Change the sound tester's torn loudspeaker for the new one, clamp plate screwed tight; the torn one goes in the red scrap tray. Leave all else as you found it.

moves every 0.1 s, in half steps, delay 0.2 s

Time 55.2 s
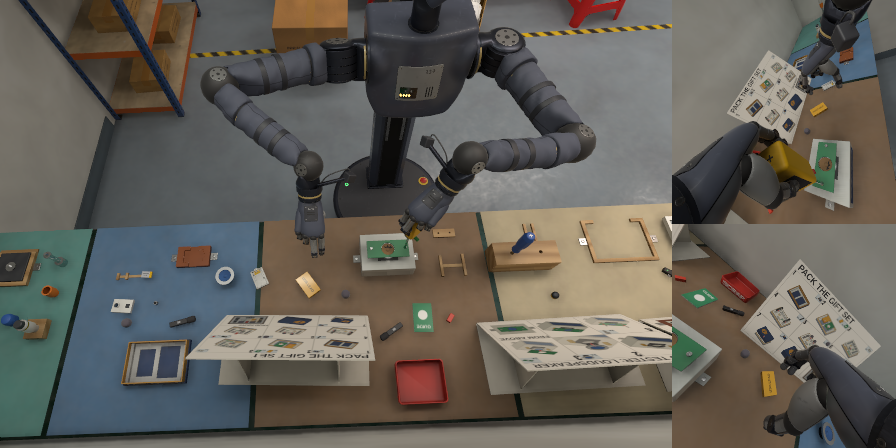C565 R479746353496600498503498400070t515504625i524589626m506590625r490540567l479539559e421684432 L542724354496600501575502566036t514480624i524430625m507429625r490457556l478458551e637697391

hold
hold
hold
hold
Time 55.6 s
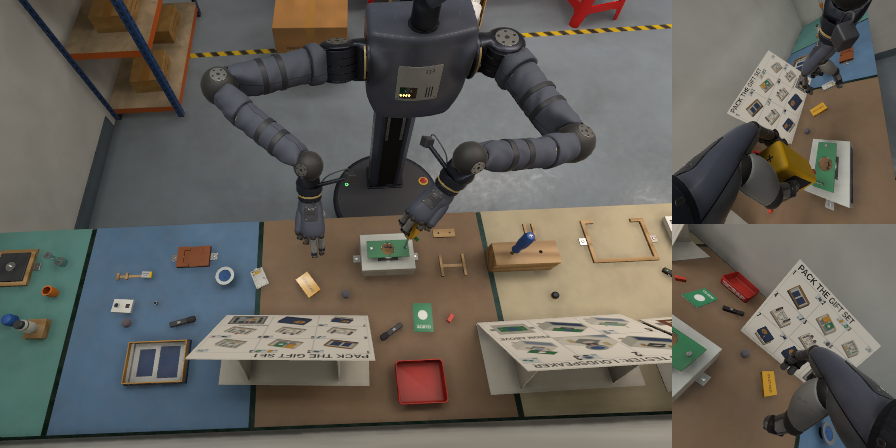C565 R479746353496600498503498400070t515504625i524589626m506590625r490540567l479539559e421684432 L542724354496600501575502566036t514480624i524430625m507429625r490457556l478458551e637697391

hold
hold
hold
hold
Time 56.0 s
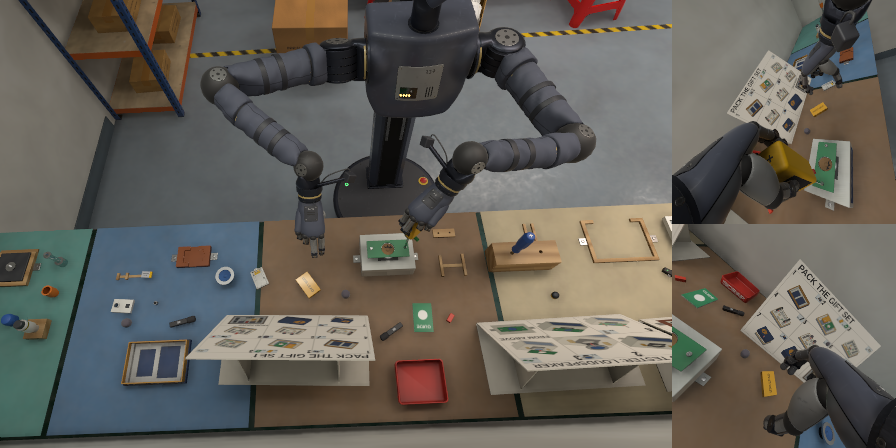C565 R479746353496600498503498400070t515504625i524589626m506590625r490540567l479539559e421684432 L542724354496600501575502566036t514480624i524430625m507429625r490457556l478458551e637697391

hold
hold
hold
hold
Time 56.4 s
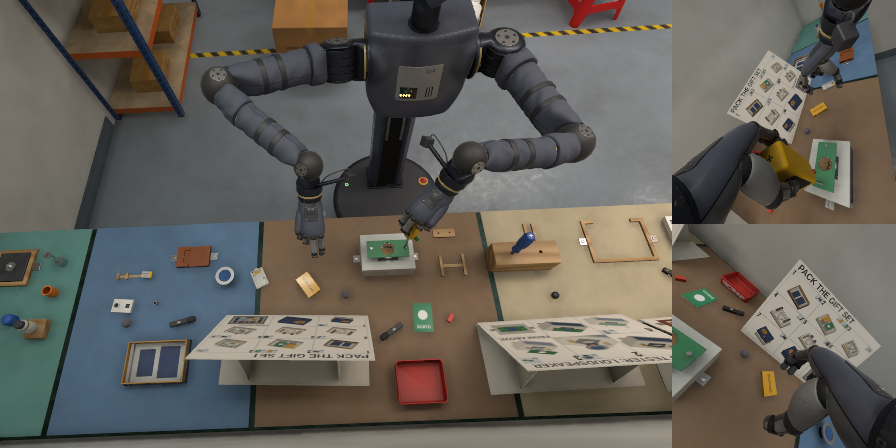C565 R479746353496600498503498400070t515504625i524589626m506590625r490540567l479539559e421684432 L542724354496600501575502566036t514480624i524430625m507429625r490457556l478458551e637697391

hold
hold
hold
hold
